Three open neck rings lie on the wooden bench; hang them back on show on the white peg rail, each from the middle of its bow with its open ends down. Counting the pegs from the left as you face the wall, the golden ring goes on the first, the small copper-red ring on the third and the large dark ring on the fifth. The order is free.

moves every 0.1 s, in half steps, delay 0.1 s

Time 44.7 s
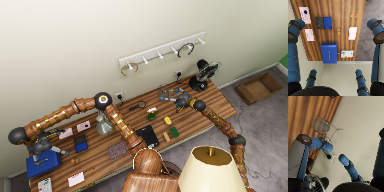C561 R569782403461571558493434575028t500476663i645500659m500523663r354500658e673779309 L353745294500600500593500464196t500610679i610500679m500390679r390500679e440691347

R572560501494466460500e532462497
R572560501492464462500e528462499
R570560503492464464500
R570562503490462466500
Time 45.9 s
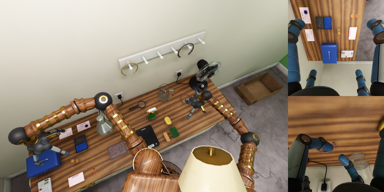C561 R615828405490599513404487526028t500476663i645500659m500523663r354500658e681764310 L353745294500600500593500464196t500610679i610500679m500390679r390500679e440691347

R556574504483458481500
R548572504487466485500e465502522
R538568502490476490500e469506519
R526554499496488494500
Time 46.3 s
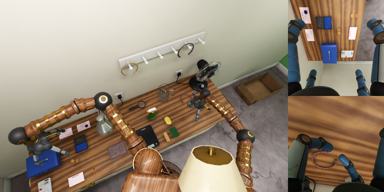C561 R626844407499600500400499500028t500476663i645500659m500523663r354500658e675764314 L353745294500600500593500464196t500610679i610500679m500390679r390500679e440691347

R516540499
R508520498
R504506496
hold
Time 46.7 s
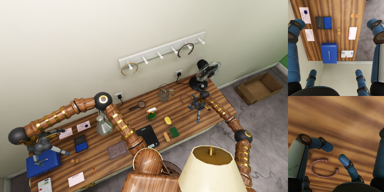C561 R628850407500600500400500499028t500476663i645500659m500523663r354500658e674767313 L353745294500600500593500464196t500610679i610500679m500390679r390500679e440691347

R500498498500500500500
hold
hold
R488506491496500500500
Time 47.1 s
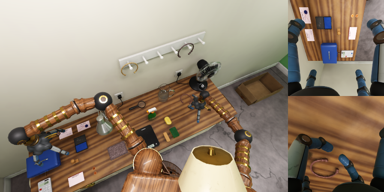C561 R628850407500600500400500499028t500476663i645500659m500523663r354500658e674767313 L353745294500600500593500464196t500610679i610500679m500390679r390500679e440691347

R475516485492500500500
R463526480488500499500
R461532478486500499500
R477538477490500500500
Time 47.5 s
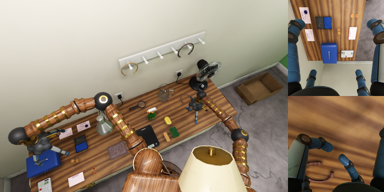C561 R620856403500600491400500499028t500476663i645500659m500523663r354500658e667770317 L353745294500600500593500464196t500610679i610500679m500390679r390500679e440691347

R505538478494500500500
R533524473e517510487
R552508466e539504476
R560500465e545504472
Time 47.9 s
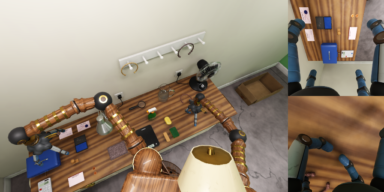C561 R626862398501599489400501499028t500476663i645500659m500523663r353501657e671773313 L353745294500600500593500464196t500610679i610500679m500390679r390500679e440691347

R558500465e541504472
R556498466
R556498466
R556500466r501499501
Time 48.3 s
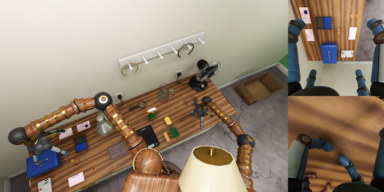C561 R638862390500599489400500499028t500476663i645500659m500523663r353501657e682774305 L353745294500600500593500464196t500610679i610500679m500390679r390500679e440691347

R556498466
R547498470e529494477
R535496478r502499502e519494487
R517482489e506492498
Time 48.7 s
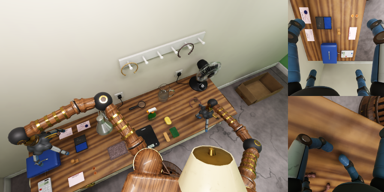C561 R648861385500599489400500499028t500476663i645500659m500523663r354500657e690774298 L353745294500600500593500464196t500610679i610500679m500390679r390500679e440691347

R500466498500500500500
R494448502512500501500
R494442500522500501500r499501499
R498462496516500501500
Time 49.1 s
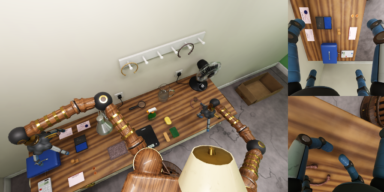C561 R648852385500600498400500499028t500476663i645500659m500523663r355499658e695771294 L352745294500600500593500464196t500610679i610500679m500390679r390500679e440691347

R500488496
R500500500500500500500
R500500500
R498498502
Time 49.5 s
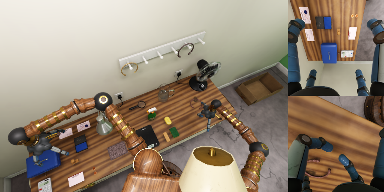C561 R647850385500600500400500499028t500476663i645500659m500523663r354500657e696771293 L353745294500600500593500464196t500610679i610500679m500390679r390500679e440691347

R489496516
R479494533500498500500
R468490555500496500500e451482556
R459486572502494500500e437476569
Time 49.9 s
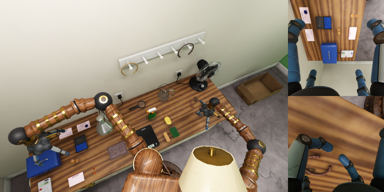C561 R643849393500600499400500497028t500476663i645500659m500523663r354500657e690769301 L353745294500600500593500464196t500610679i610500679m500390679r390500679e440691347

R453484578502494500500
R453486574502496500500
R459490564502496500500
R468498551
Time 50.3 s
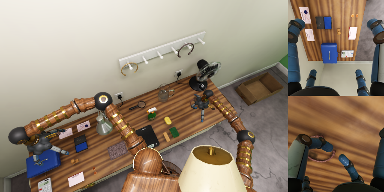C561 R632847410500600499400500493028t500476663i645500659m500523663r354500657e673765315 L353745294500600500593500464196t500610679i610500679m500390679r390500679e440691347

R481508533
R489516518502498498500
R498512506
R500504500
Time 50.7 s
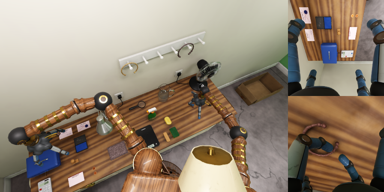C561 R629849416500600499400500492028t500476663i645500659m500523663r354500657e666765319 L353745294500600500593500464196t500610679i610500679m500390679r390500679e440691347

hold
R500498496502500500500
hold
hold
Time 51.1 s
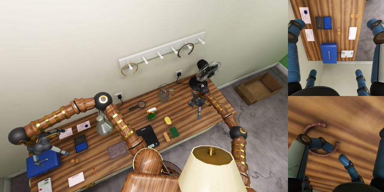C561 R629849416501600500400501492028t500476663i645500659m500523663r354500657e666765319 L353745294500600500593500464196t500610679i610500679m500390679r390500679e440691347

R491510518500502500500
R478522537500504500500
R474532541
R478536535502502500500
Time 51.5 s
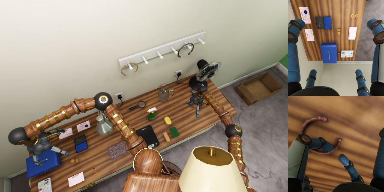C561 R625854423500600499400500494028t500476663i645500659m500523663r354500657e654765324 L353745294500600500593500464196t500610679i610500679m500390679r390500679e440691347

R489540518
R500540502
R504534496
R502526496
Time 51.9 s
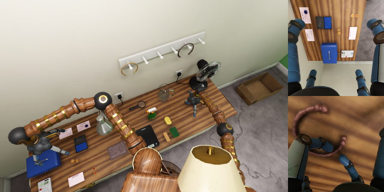C561 R624863425500600499400500494028t500476663i645500659m500523663r354500657e645769325 L353745294500600500593500464196t500610679i610500679m500390679r390500679e440691347

R500512496
Rt500502501i501500499m500498501
Rt500504501m500496501
hold
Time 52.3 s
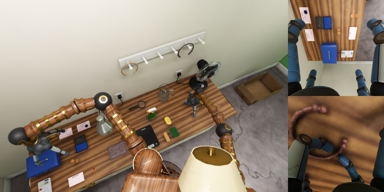C561 R624864426500600500400500494023t500479662i644500659m501521662r354500657e644769325 L353745294500600500593500464196t500610679i610500679m500390679r390500679e440691347

Rt500504501m499496501
Rt500504501m499496501
Rt500504501m499496501
Rt500504501m500496501
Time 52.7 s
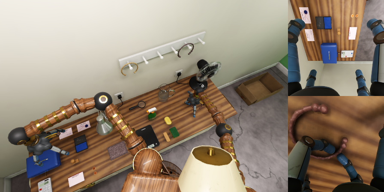C561 R624864426500600500400500494012t500485662i644500660m500516662r354500657e644769325 L353745294500600500593500464196t500610679i610500679m500390679r390500679e440691347

Rt500504501m500496501
Rt500504501m500501501
Rt500504501
Rt500500499m500498499
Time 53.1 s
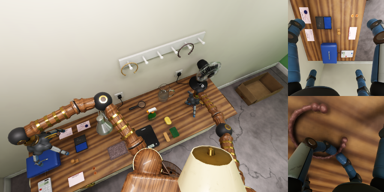C561 R624864426500600500400500494006t500490662i644500660m500515662r354500657e644769325 L353745294500600500593500464196t500610679i610500679m500390679r390500679e440691347

Rt500502497i499500500m500492495r505500504
Rt500504496i495500504m500487492r507500506
Rt500506496i492500506r508500506
Ri492500506r508500506
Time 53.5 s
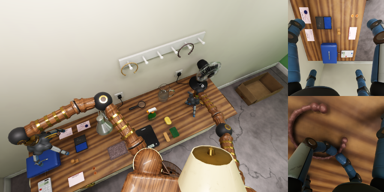C561 R624865426500600500400500494003t500490661i639500663m500512661r359500662e644769325 L353745294500600500593500464196t500610679i610500679m500390679r390500679e440691347

R502494496500500506500i492500506m500491494r508500506
R502484496501500514500t500503498m500495497r508500506
R506478494501502522500t500501499i499500501m500499500r508500506e524494495
R508470494501504528500i504500497m500498499r508500505e528492495
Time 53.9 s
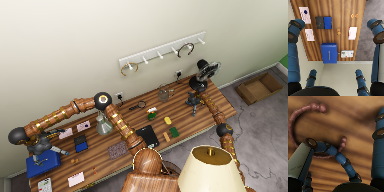C561 R624862425491600499401491495002t500490662i630500671m500511661r367500668e648769325 L353745294500600500593500464196t500610679i610500679m500390679r390500679e440691347

R508460492500506534500t500503498m500496498r505500503
R509456488500510540500m500495497
R511458484500512542500t500504497m500494496r502500501
R513462483502514540500t500505497i502500498m500493495r503500502
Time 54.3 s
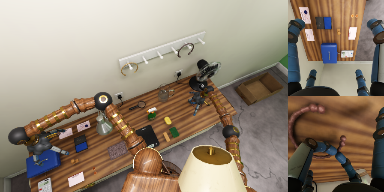C561 R625853424464593501407464501002t500490662i632500669m500511662r372500671e659771320 L353745294500600500593500464196t500610679i610500679m500390679r390500679e440691346

R513464483502518540500t500506496i501500499m500492494r504500502
R513464481502520540500i501500499r505500503
R513468479504518540500t500507495i502500499m500490493r505500503
R513472477506518538500i502500499r505500503
